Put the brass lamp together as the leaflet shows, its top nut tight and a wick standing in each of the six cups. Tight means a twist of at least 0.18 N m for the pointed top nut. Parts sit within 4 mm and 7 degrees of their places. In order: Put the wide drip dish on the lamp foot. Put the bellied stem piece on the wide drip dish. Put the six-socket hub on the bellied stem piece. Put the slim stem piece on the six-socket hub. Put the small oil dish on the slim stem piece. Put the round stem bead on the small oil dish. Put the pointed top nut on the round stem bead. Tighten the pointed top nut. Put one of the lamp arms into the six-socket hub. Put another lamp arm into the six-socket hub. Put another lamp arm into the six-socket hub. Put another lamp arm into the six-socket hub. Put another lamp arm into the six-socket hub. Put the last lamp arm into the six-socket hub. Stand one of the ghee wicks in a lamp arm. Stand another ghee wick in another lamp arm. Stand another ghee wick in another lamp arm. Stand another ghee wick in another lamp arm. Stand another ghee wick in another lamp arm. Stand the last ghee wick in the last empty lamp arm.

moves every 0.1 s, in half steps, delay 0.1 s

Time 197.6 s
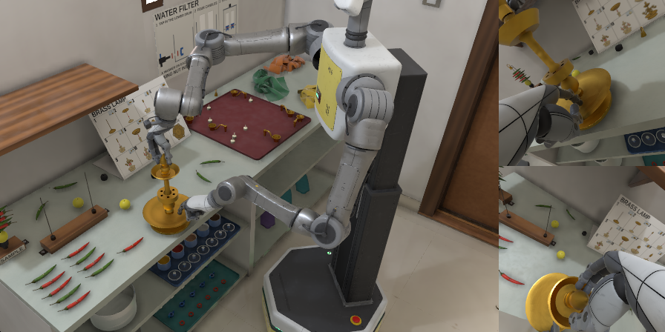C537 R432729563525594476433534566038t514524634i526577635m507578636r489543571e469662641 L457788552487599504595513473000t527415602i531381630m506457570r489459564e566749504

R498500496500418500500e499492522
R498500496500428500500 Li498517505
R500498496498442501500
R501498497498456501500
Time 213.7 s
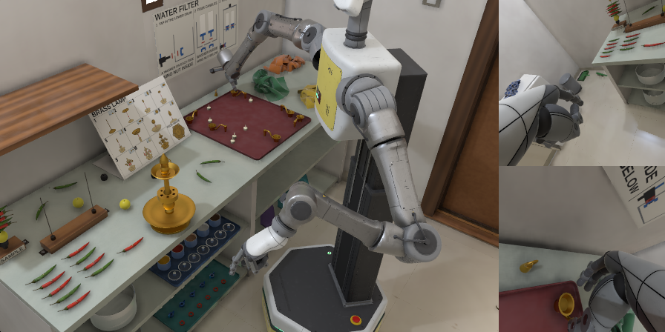C537 R487783804529596501494500600053t513516634i526585635m507585635r489543571e526674735 L508740456505600498595496532000t527415602i531381631m506457570r489459564e612721463

hold
hold
R502514499t501505500i500497500m500497500
R502532499t501508500i500493500m500494500
R499536498500502500500t502511500i500490500m500491500
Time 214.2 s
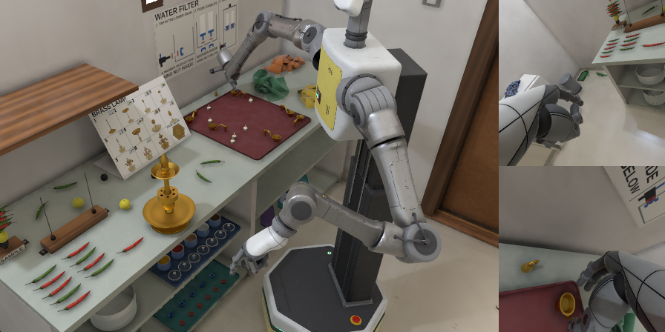C537 R487785804529596501494500600049t513519634i526584635m507584635r489543571e525678734 L508740456505600498595496532000t527415602i531381631m506457570r489459564e612721463

R499530498t502511500i500490500m500489500
R502516499t500500499i500499500m500499500
Rt501510497i499496499m500496498r500500499
Rt502525492i498489497m499489496r500500497
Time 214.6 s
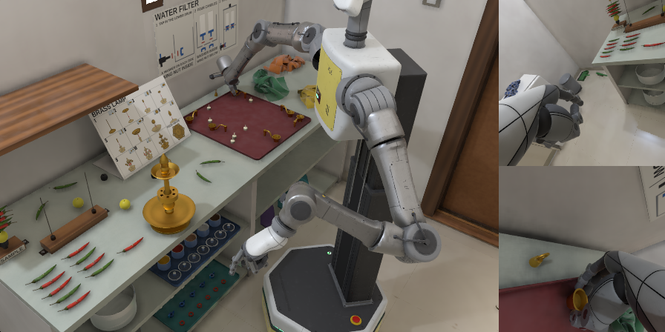C537 R487791804530596501495501600032t515527634i526574635m507575636r489543571e523683732 L508740456505600498595496532000t527415602i531381631m506457570r489459564e612721463

Rt505540484i498480494m499480492
Rt504538484i498479493m499480492r500500497
R501496497t504537484m500479492r500500497
Rt504537484r500500497
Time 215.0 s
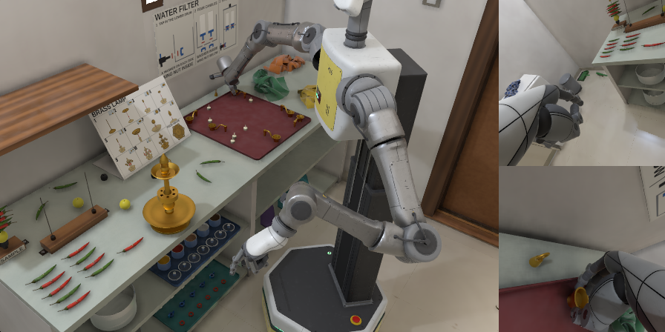C537 R487791804529596501495501600026t516532633i526573635m506575635r489543568e523683732 L508740456505600498595496532000t527415602i531381631m506457570r489459564e612721463

Rt504537484r500501497
R502496499t504537483r500501497
Rt504537483i496482494m498481492r500501497
Rt504537484r500501497
